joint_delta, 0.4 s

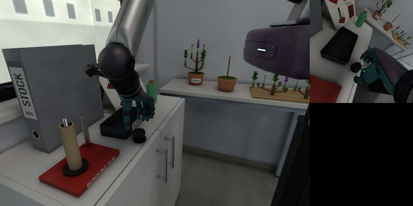R joints 15 72 38 103 96 -73 1, 458 -10 87, 10 -2 -100, -23 -97 0, 63, tips 15 8 124, 21 86 126, 4 86 126, -13 86 122, -27 88 109. Torso joints 847. Base. Camera 293 467 344, 19 -91 -36, -98 -19 -1

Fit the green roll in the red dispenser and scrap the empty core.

R329495482541331436817499t500500500i500500500m500500500r500500500l500500500 B500500500
